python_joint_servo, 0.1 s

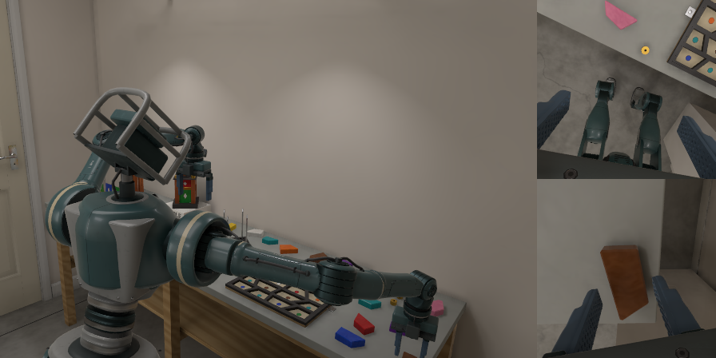R joints 66 87 -84 59 -81 74 -30, 323 -697 40, -1 1 -100, 0 -100 -1, 52. L joints 123 26 -94 95 -60 97 -110, 410 76 335, 0 0 -100, 0 -100 0, 110. Torso joints 374. Base. Camera -685 -741 764, 87 42 -26, 45 -89 4
right.servo_j([1.150, 1.521, -1.468, 1.022, -1.415, 1.299, -0.520])
right.gripper.move(0.052)
left.servo_j([2.142, 0.459, -1.646, 1.666, -1.044, 1.699, -1.918])
left.gripper.move(0.110)
torso.move(0.374)
base.move(0.000, 0.000, 0.000)

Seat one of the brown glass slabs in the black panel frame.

right.servo_j([1.114, 1.503, -1.485, 0.997, -1.385, 1.253, -0.535])
